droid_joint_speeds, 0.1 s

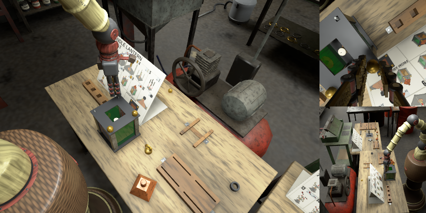R joints -6 7 38 103 0 32 -130, 500 48 227, 0 0 -100, 70 71 0, 23. Torso joints 351. Camera 139 -424 863, 51 34 -79, 61 -79 6

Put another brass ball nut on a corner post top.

[0.03, 0.07, 0.04, -0.04, 0.02, -0.09, -0.13, 0.87, 0.000]
